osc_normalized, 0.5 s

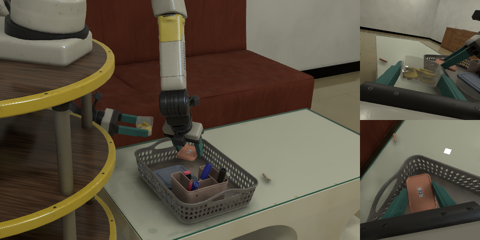R 477 -377 77, 57 -8 -82, -14 -99 0, 59. L 548 -207 99, 25 -96 -14, -97 -25 0, 80. Camera -765 -607 741, 89 19 -41, 23 -97 5

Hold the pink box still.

[-0.004, -0.001, -0.309, 0.005, 0.001, 0.003, -0.26, 0.000, 0.000, 0.000, 0.000, 0.000, 0.000, -0.14]
